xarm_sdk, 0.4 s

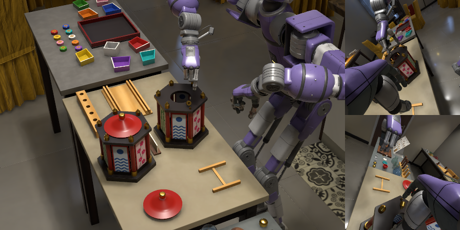R 417 39 208, 1 7 -100, 43 90 7, 51, tips 15 0 125, 15 88 126, 6 44 75, -10 40 66. L 347 293 222, 0 0 -100, -34 94 0, 31, tips 15 -24 125, 24 -70 125, 6 -70 126, -10 -41 66. Base. Camera 1097 1449 1270, -30 -73 -61, -92 40 -2
right.set_servo_cartesian([416.6, 38.5, 207.6, 176.2, -1.3, 154.4])
right.set_gripper_position(453)
right.move_thumb(15.2, -0.4, 124.8)
right.move_index(15.1, 87.9, 125.6)
right.move_middle(6.2, 43.6, 74.5)
right.move_ring(-10.1, 40.0, 65.6)
left.set_servo_cartesian([346.8, 293.4, 222.3, -179.9, 0.1, -160.0])
left.set_gripper_position(274)
left.move_thumb(14.8, -23.9, 124.7)
left.move_index(24.2, -69.8, 125.4)
left.move_middle(6.3, -70.0, 125.9)
left.move_ring(-10.0, -40.6, 65.8)
base.move(0.0, 0.0, 0.0)

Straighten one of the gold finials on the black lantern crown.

right.set_servo_cartesian([424.2, 45.5, 207.1, 167.3, -7.5, 140.9])
right.set_gripper_position(241)
right.move_thumb(15.1, 16.6, 124.6)
right.move_index(15.1, 71.9, 125.8)
right.move_middle(5.9, 43.1, 74.6)
right.move_ring(-10.5, 40.1, 65.2)
left.set_servo_cartesian([346.8, 293.4, 222.5, -179.9, 0.2, -160.0])
left.set_gripper_position(278)
left.move_thumb(14.9, -23.1, 124.7)
base.move(0.3, 0.0, 0.0)
